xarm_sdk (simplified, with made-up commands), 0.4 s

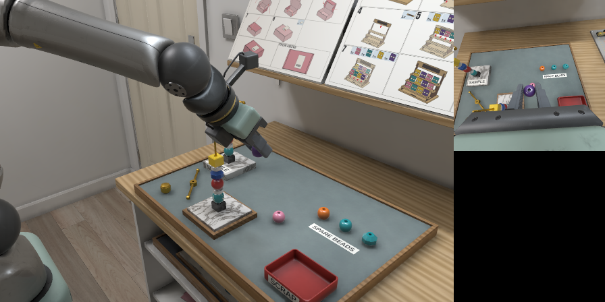R 471 -297 208, 64 0 -77, 0 -100 0, 25. Camera 30 -779 525, 54 71 -44, 78 -62 -4
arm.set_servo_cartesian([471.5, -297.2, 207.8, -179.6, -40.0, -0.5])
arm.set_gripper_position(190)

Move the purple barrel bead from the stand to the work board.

arm.set_servo_cartesian([507.0, -338.0, 131.7, -179.9, -40.2, -0.5])
arm.set_gripper_position(3)
